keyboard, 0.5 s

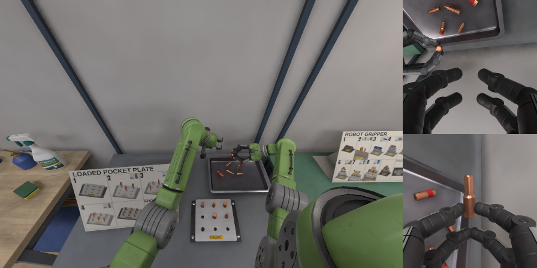R 195 650 517, -78 56 28, -9 -54 83, 8, tips 18 -12 146, 18 12 145, -18 6 145, -18 -4 145. L 66 541 501, 39 80 46, -90 24 35, 19, tips 18 17 147, 18 -17 146, -18 -18 147, -18 17 146. Base. Camera 773, 0 68 73, 100 0 0

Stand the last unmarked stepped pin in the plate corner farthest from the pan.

R> a55 r2 w5 k23 e15 j24 x8 L> d7 f13 w24 l1
